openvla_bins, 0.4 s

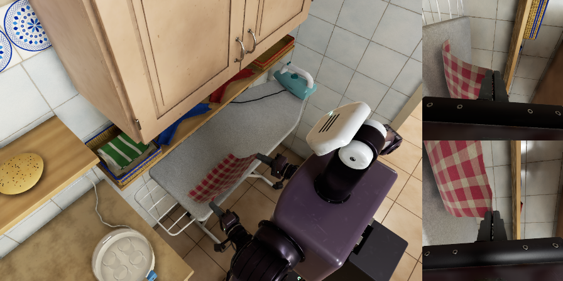R 211 70 1295, -79 -42 44, -9 -64 -76, 2. L 5 256 1165, -60 -58 55, -9 -64 -77, 1. Base. Camera 2140, -2 -58 -81

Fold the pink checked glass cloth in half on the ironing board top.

138 109 95 133 126 130 0 138 109 96 130 126 130 0 128 128 128
